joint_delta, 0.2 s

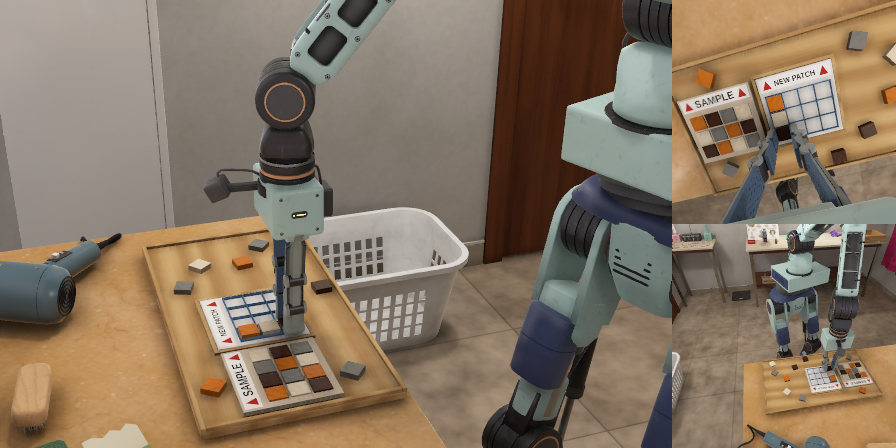R joints 3 50 -20 97 26 37 -18, 527 -158 41, 0 0 -100, -33 -94 0, 23. Torso joints 431. Base. Camera 1099 660 653, -55 -70 -44, -79 62 0

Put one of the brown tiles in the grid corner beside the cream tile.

R500500500500500500500515 B500500500
